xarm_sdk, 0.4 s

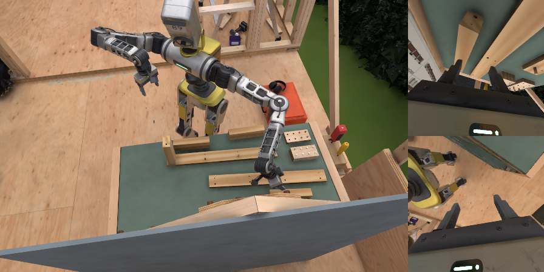R 283 -83 302, 0 0 -100, 99 -11 0, 78. L 269 693 128, -30 42 -86, -69 -72 -11, 62. Base. Camera 829 715 1317, -40 -34 -85, -59 80 -4
right.set_servo_cartesian([282.7, -82.6, 302.3, 179.9, 0.1, 83.9])
right.set_gripper_position(599)
left.set_servo_cartesian([268.9, 692.5, 127.9, -172.7, 30.3, -40.2])
left.set_gripper_position(476)
base.move(0.0, 0.0, 0.0)

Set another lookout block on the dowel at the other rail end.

right.set_servo_cartesian([282.9, -82.7, 302.1, 180.0, 0.1, 83.9])
left.set_servo_cartesian([261.4, 763.5, 109.9, -179.3, 37.6, -51.2])
